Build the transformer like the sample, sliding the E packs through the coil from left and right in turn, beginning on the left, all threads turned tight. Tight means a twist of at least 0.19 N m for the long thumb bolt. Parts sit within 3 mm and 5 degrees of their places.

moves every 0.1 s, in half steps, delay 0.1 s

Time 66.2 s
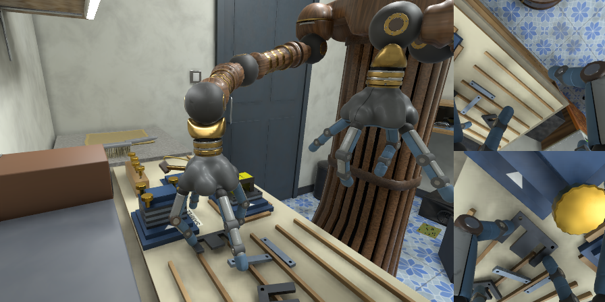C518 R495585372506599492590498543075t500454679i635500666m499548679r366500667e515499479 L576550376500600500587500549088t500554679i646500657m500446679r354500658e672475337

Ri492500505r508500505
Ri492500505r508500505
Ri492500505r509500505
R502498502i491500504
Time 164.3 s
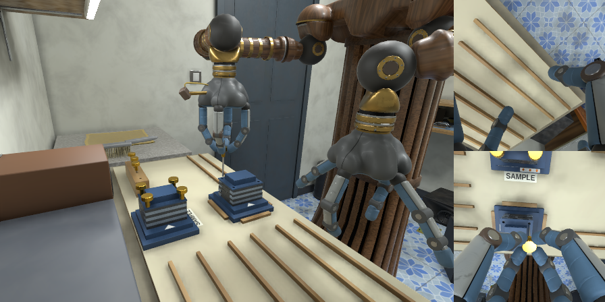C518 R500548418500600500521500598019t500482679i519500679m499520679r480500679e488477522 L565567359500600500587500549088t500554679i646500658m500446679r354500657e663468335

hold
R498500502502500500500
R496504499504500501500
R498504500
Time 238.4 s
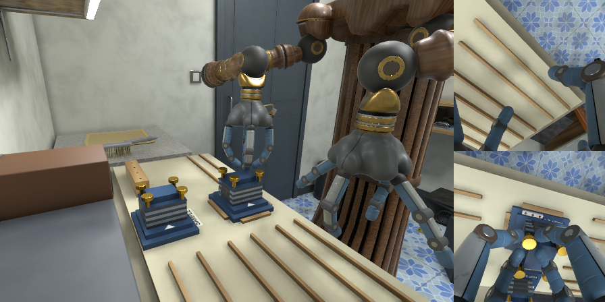C518 R517564428497600491526492404032t500474679i525500679m500526678r475500679e488503533 L565567359500600500587500549088t500554679i646500658m500446679r354500657e663468335

R500498502502404509500
R502498502502402509500
R502498502502402509500e494472499
R501496504502404509500
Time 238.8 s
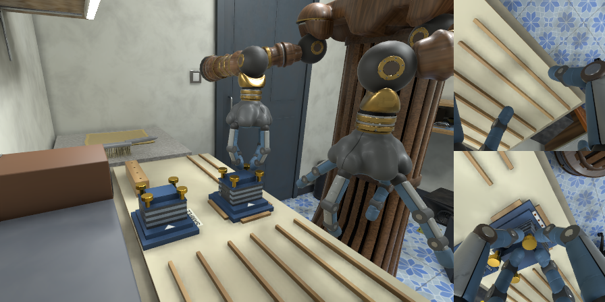C518 R517563427497600491580496439032t500474679i525500679m500526678r475500679e487496533 L565567359500600500587500549088t500554679i646500658m500446679r354500657e663468335

R502498502502404509500
R502498502502404511500e497474495
R502498502502406509500
R502498502502408509500
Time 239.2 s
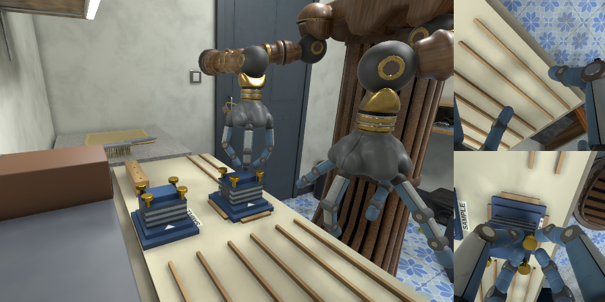C518 R517563427497600491600503508032t500474679i525500679m500526678r475500679e486490533 L565567359500600500587500549088t500554679i646500658m500446679r354500657e663468335

R502498502500408508500e499482496
R501498504500408508500
R499498504502408509500e499480496
R502498502502408509500
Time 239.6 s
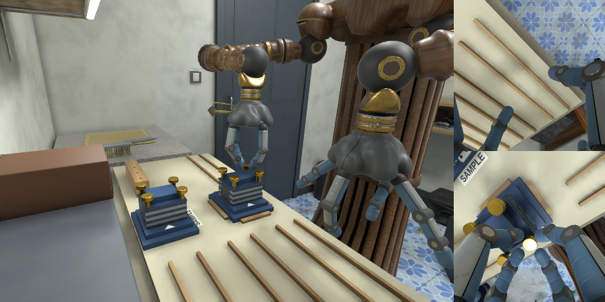C518 R517563428497600491570508571032t500474679i525500679m500526678r475500679e485486533 L565567359500600500587500549088t500554679i646500658m500446679r354500657e663468335

R502498502502408509500e499478496
R501498504502408509500
R502498502500414508500t500503500i497500500m500498500r503500500
R502502502501448506500t500509500i492500500m500492500r509500500
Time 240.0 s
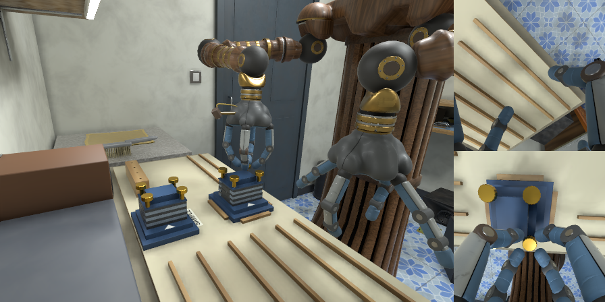C518 R517563427497600491508510599031t500475679i525500679m500526678r475500679e485482532 L565567359500600500587500549088t500554679i646500658m500446679r354500657e663468335

R499506504500484502500t500511500i489500500m500489501r511500500
R499504504500500500500t500506500i494500500m500490500r506500500
R499502504500512498500t500503497i496500497m500496497r505500497
R500504502499546496500t500508494i489500492m500490492r512500492e500508500
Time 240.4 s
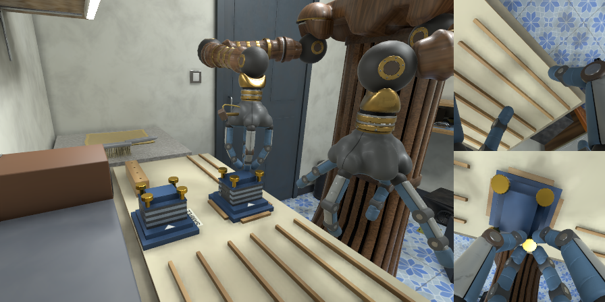C518 R517564427497600491508509599021t500480680i520500680m501521680r480500680e485482532 L565567359500600500587500549088t500554679i646500658m500446679r354500657e663468335

R500502502497578493500t500513492i483501489m499484489r518500489
R501500504498592491500t500513493i482501490m499483490r518500489
R501498504498594491500e502522498
R501498504498594491500
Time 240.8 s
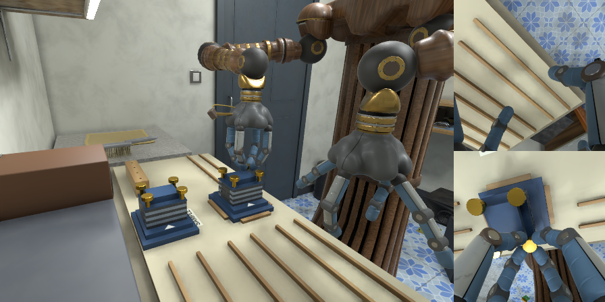C518 R517564427497600491563509577019t500482679i519500678m501520679r481500679e485486533 L565567359500600500587500549088t500554679i646500658m500446679r354500657e663468335

R502498502498594491500e502520498
R502498502496592491500
R502498502496592491500e502520502
R502498502498594491500i483502491m498483490r518495490
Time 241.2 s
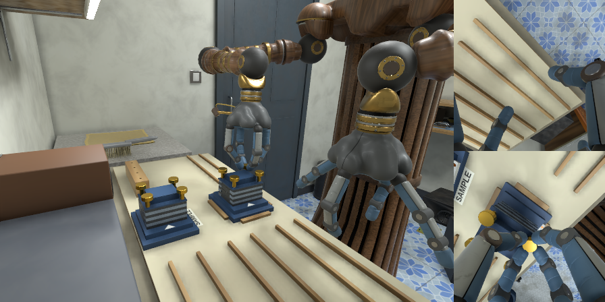C518 R517564428497600490600504507019t500482679i519500678m501521679r481502679e486490533 L565567359500600500587500549088t500554679i646500658m500446679r354500657e663468335

R502498502498594491500
R502498502496592491500e506530499
R502498502496592491500
R502498502496594489500e507528497
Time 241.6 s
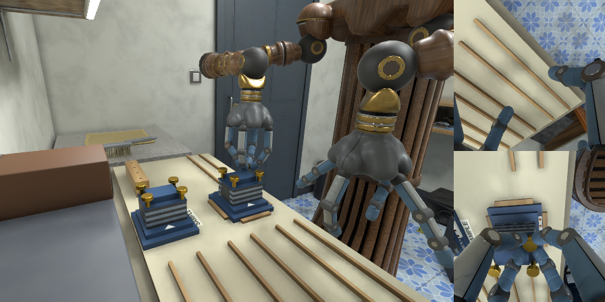C518 R517564428497600491580497440019t500482678i519500678m501520679r481502679e487496533 L565567359500600500587500549088t500554679i646500658m500446679r354500657e663468335

R502500500496594489500
R502500500496594491500e506528499
R502498500496596491500t500511494m498482490r518495490
R502498500496598491500
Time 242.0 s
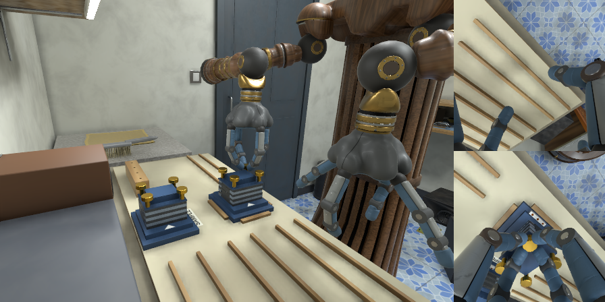C518 R517564428497600491529492405019t500482678i519500678m501521679r481502679e488502533 L565567359500600500587500549088t500554679i646500658m500446679r354500657e663468335

R502500500496598491500e511536496
R502498500496598491500
R500498500496598491500i483503490r518495489e511534498
R500498500496598491500
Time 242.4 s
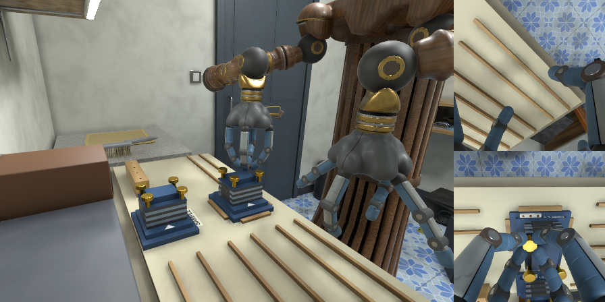C518 R517564428497600491455491411019t500482678i520500679m501520679r481501679e490510533 L565567359500600500587500549088t500554679i646500658m500446679r354500657e663468335

R500498500496598491500e513536498
R500498500493596493500
R500498500495596493500r517494490
R500498500496598491500e517536495
